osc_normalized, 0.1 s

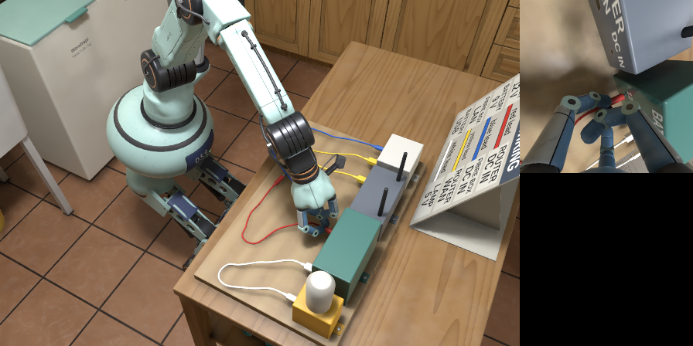R 548 -217 912, 37 1 -93, 61 -75 24, 9, tips 0 -1 138, -18 -10 95, -13 10 139. Base. Camera 767 -814 1825, -35 55 -76, 86 51 -3

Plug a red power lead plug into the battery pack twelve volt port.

[0.003, 0.000, 0.001, 0.000, 0.000, 0.000, 0.88, 0.000, 0.000, 0.000, 0.000, 0.000, 0.000, 0.000, 0.000, 0.000, 0.000, 0.000, 0.000]
